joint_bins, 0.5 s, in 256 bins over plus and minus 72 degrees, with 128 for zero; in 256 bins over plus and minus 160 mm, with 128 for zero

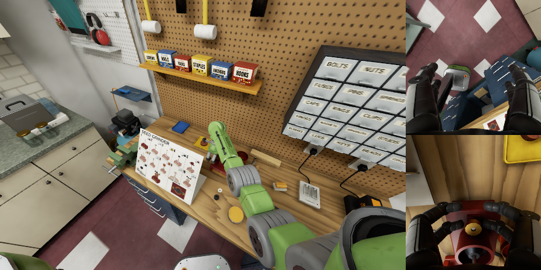R joints -6 29 36 26 36 -111 81, 635 -135 70, 0 0 -100, 79 -62 0, 33, tips 19 -25 131, 18 25 131, -18 25 131, -18 -25 130. L joints 78 7 88 18 118 150 -131, 180 668 257, 0 0 -100, 99 15 0, 126, tips 18 74 147, 18 -74 147, -18 -74 147, -18 74 147. Torso joints 829. Base. Head -6 44. Camera 114 -6 799, 71 -7 -70, -10 -99 0

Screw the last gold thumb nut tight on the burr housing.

127 117 138 132 130 123 132 68 128 128 128 128 128 128 128 128 128 128 128 128 128 127 129 128 128 128 128 255 128 128 128 128 128 128 128 128 128 128 128 128 128 128 128 128 128 128
